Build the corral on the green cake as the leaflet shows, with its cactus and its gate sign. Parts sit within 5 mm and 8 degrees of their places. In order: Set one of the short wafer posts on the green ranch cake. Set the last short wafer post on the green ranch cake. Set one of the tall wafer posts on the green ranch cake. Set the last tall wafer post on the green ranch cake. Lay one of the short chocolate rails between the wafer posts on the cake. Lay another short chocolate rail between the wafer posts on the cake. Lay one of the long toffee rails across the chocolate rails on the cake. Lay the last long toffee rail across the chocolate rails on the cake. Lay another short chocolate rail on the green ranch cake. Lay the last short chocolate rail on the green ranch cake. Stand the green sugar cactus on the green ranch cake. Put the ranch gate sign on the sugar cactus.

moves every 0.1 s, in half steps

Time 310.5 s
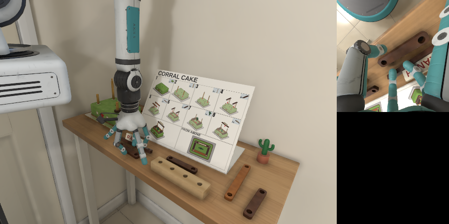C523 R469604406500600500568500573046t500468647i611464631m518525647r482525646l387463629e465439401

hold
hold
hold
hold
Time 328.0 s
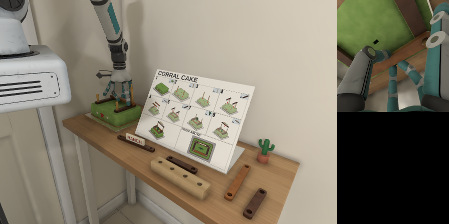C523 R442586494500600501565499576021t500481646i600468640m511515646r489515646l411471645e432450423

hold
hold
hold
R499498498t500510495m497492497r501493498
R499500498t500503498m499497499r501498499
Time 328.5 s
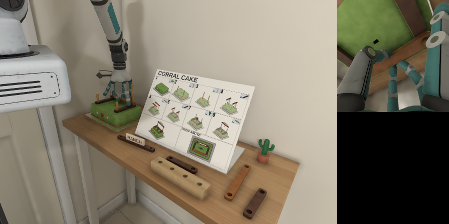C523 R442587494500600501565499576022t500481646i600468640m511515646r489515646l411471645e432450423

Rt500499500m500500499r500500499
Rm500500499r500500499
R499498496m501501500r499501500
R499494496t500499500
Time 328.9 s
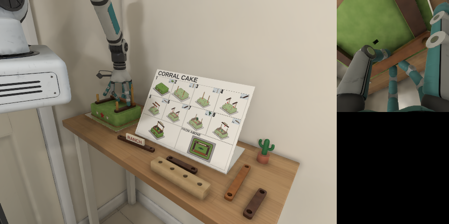C523 R442587494500600501565499576025t500479647i600468640m512516646r489516646l411471645e432451423

R498488497t500497500m502502500r498502500
R499480496500498500500t500493500i504499497m505506500r495506500l492497496
R495470482500492500500t500490500i508497493m506508500r493508501l487496492
R490464463502486499500t500493500i509497493r495507501l487496492
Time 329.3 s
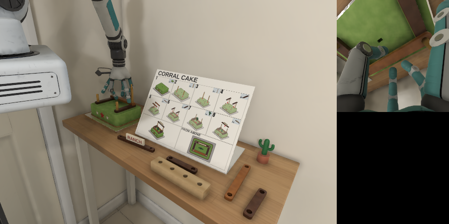C523 R442582492500600501562499579041t500471647i604466637m516522646r484523646l402468640e431447421

R485464441502478499500i508497493l488496491
R485466423500472500500i506498495r499502500l489496491
R492472419498472501500i503499497l491497493
R501478422498474501500i504499496
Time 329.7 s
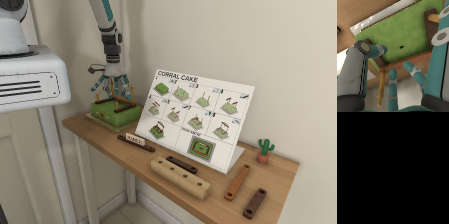C523 R439576476500600502545499589046t500469647i610464632m518525646r482525647l389464630e430435413

R512484427500478500500i503499497
R522488428499480498500i503499497
R533492427499480498500m500501500
R546496424500480500500i503499497
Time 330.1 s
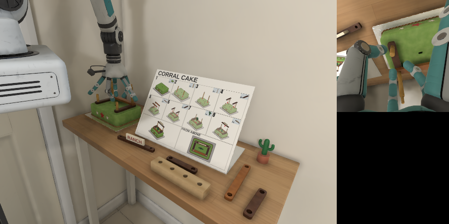C523 R445574461500600502530498595047t500469647i611464631m518525646r482526646l388463630e432427405

R565500416500482500500
R577506410498482501500
R585510410497482499500
R587512411499482498500
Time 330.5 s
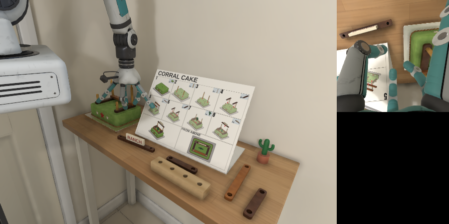C523 R462576442499600501516499599047t500469647i612464630m518526646r482526647l388463630e442423398

R587512411499482498500
R587514411499480498500
R587516411499480498500
R587518411499480498500
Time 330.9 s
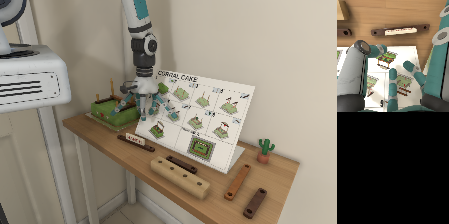C523 R482579423499600501502499600047t500469647i612464630m518526646r482526647l388463630e455423391

R587518411499478498500
R586518409500478500500
R586520412500478500500
R586520412499478498500
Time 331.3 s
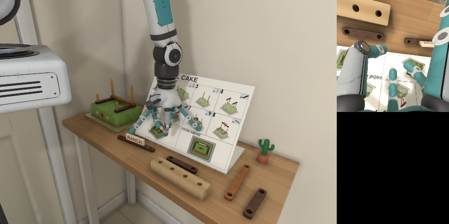C523 R500584404499600501485499599047t500469647i612464630m518526646r482526647l388463630e469426382

R590520414499478498500
R591520416499476498500
R590522419499474498500
R591524423499470498500
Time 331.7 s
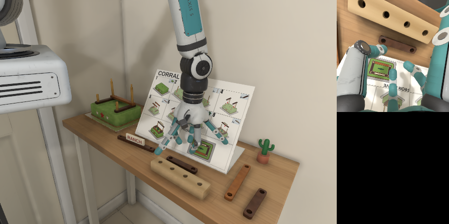C523 R520589386498600501467499594047t500469647i612464630m518526646r482526647l388463630e481432371

R591528428501464497500
R590530433501460497500
R588532441499456498500
R586534448499454498500
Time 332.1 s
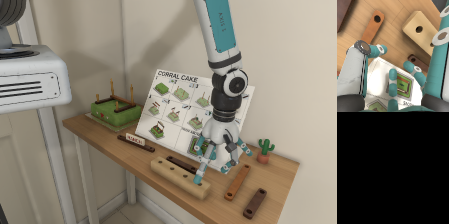C523 R540596373499600501439499579047t500469647i612464630m518526646r482526647l388463630e492442362

R575534457499456498500
R561532465499462498500
R541528478499472498500
R523522487501484497500
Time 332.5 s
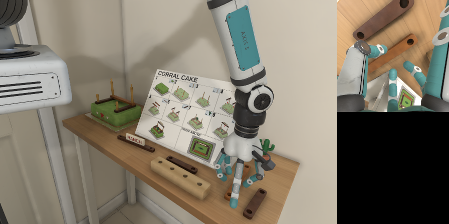C523 R551603366499600500421499562047t500469647i612464630m518526646r482526647l388463630e499452357

R508512494
hold
R498498501500500500500
hold
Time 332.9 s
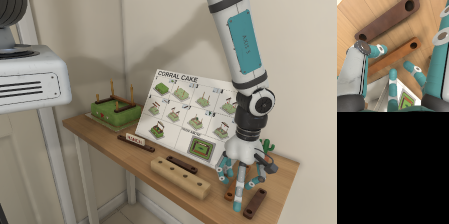C523 R552604366499600500420499561047t500469647i612464630m518526646r482526647l388463630e500454357

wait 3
R497498499
hold
hold
R494508499t500502500i501500499m500499500r501499500
R492518498499500498500t500505500m498496500r503496500
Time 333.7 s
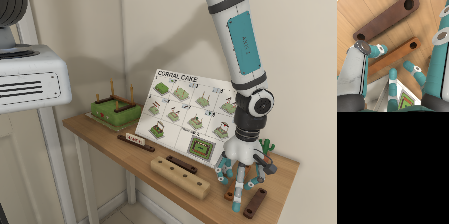C523 R552605366499600500420499561046t500469647i611464631m518526646r482525646l388463630e500455357

R493516500t500509500m496493500r505493500
R497508499t500510500i502499498m494491500r506491500
R499504498t500508500m493491500r506491500
Rt500505500m497496500r503495500
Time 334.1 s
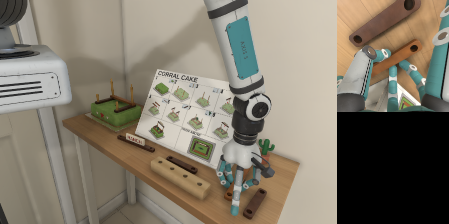C523 R551607366500600500420500561025t500480647i611464631m512517647r488517647l388463630e501456357

Rt500501500m498498500r500499500
Rt500506497i500500499m498497498r502496498
Rt500510494i497501502m495493495r505493495l503501503
Rt500514492i494502505m493490493r507490493l506502505
R497500499i494502505m494491494l506502506
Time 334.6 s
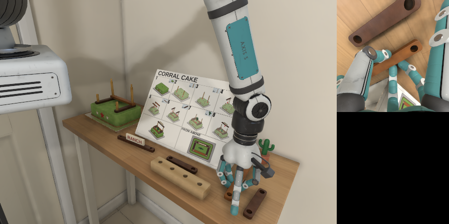C523 R551607366500600500420500561022t500481646i607465634m511516646r489516646l389464631e501457357

R497498499i496501503m495491495l506502505
R497492499i498501502r505491495l506502505
R496484498l506502505
R488470496500504500500
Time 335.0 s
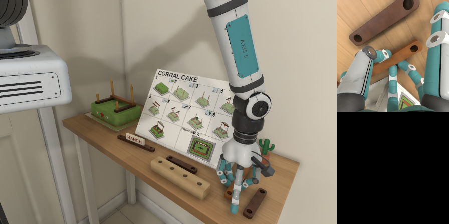C523 R551606366500600500420500561022t500482646i600468640m511516646r489516646l398467638e500455357

R478456493500508500500
R460444490500514500500i499500501m496491495r505490495
R442440488500518500500
R436444494500516500500
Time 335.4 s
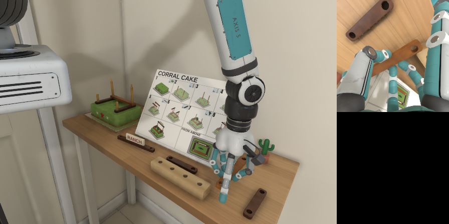C523 R543595364500600500427500568022t500482646i600468640m511516646r489516646l400467640e494443356

R435454503500510500500
R435460514
R433464523501496502500
R431468536501486502500
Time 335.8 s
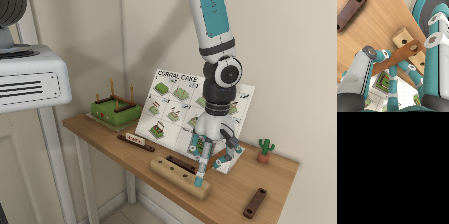C523 R529586367500600500429500570022t500482646i598468641m511516646r489516646l400467640e486432357

R425472550500476500500
R421476565500466500500
R417478577501460502500
R417480581501458502500
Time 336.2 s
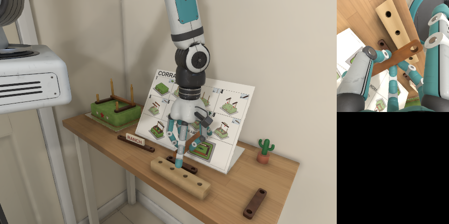C523 R514582378500600500417500555022t500482646i598468641m511516646r489516646l400467640e476424366

R418482583501458502500
R419484585501458502500
R420484586500458500500
R420484586500458500500m497490495r504489494l501500501
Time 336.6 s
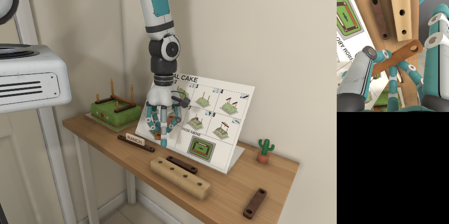C523 R494578399500600499403501522022t500482646i598468641m511516646r489516646l400467640e464420377

R420484586501460502500
R422484588502460503500
R422484588501460502500
R422486588501460502500
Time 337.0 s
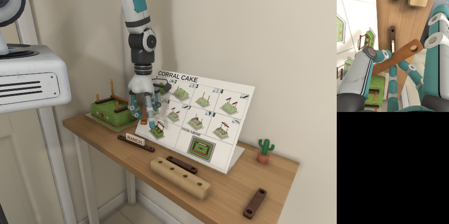C523 R477575418500600499400500492022t500482646i598468641m511515646r489515646l402468641e452419386

R423486590501460502500
R424486591501460502500
R424488591503460501500
R424492591502458503500
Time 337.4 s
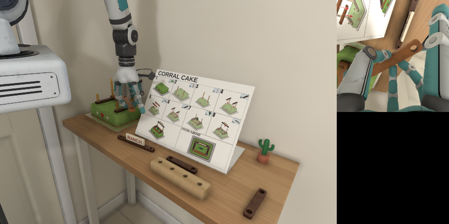C523 R460572438501600499407500462022t500482646i598468641m511515646r489515646l402468641e441420394

R425494590501458502500
R425498590501460502500
R424502589501460502500
R430504580501464502500
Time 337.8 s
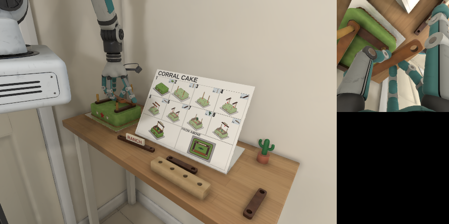C523 R444572458500600499423499436022t500482646i598468641m511515646r489515646l402468641e432425403

R440508566501470502500
R459512544503478501500
R476512525503488501500
R489506509
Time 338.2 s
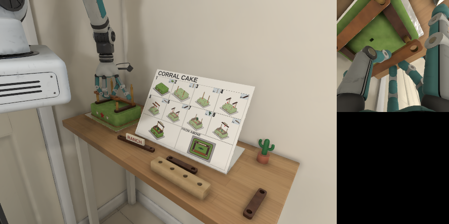C523 R434575469500600499436499423022t500482646i598468641m511515646r489515646l402468641e427430409

R497500502501498502500
hold
Rm497491496r503489495
hold
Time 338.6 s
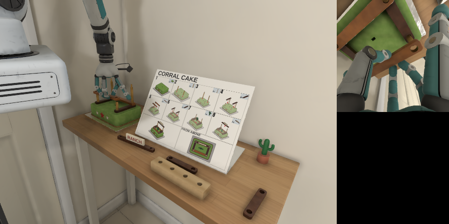C523 R434575470500600499436499423022t500482646i598468641m511515646r489515646l402468641e427430410

hold
R501498494
hold
hold
